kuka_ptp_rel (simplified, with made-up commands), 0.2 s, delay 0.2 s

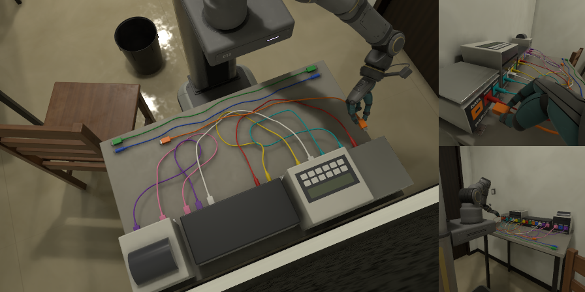R joints -26 59 28 82 99 -80 12, 522 228 84, 65 0 -76, 0 -100 0, 5, tips 13 27 104, 13 51 105, 6 38 53. Torso joints 576. Base. Camera 765 -256 974, -34 9 -94, 37 93 -5

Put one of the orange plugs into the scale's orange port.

PTP_REL {A1 -0.40, A2 3.65, A3 -1.01, A4 -4.08, A5 -1.02, A6 0.95, A7 -0.83}
GRIP(0.0)
